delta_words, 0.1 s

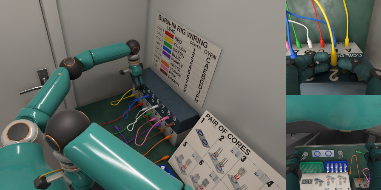R -108 514 231, 0 100 0, -52 0 85, 126, tips 0 -75 146, 12 74 147, -12 74 147. L 8 695 902, 12 99 3, -41 3 91, 16, tips 0 17 129, 12 -16 131, -12 -16 130. Base. Camera 840, 4 64 76, 100 -6 0

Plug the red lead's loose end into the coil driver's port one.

R right 0 L left 11 up 32 near 17 cw 4 close 1t500499500i500500500m500500500 B500500500
